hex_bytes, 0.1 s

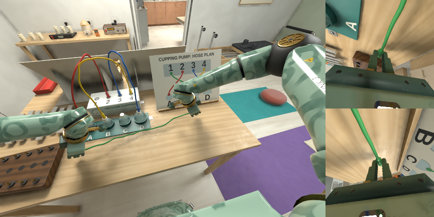R 179 461 388, 47 85 22, -26 -10 96, 13. L -358 462 167, -44 89 -15, 42 6 -91, 13. Base. Camera 511, 0 75 67, 100 0 0

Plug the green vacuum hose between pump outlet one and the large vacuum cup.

7EB7DB78A7EC8A08A3FF17BF8247B480F8D57B5FFF800800800
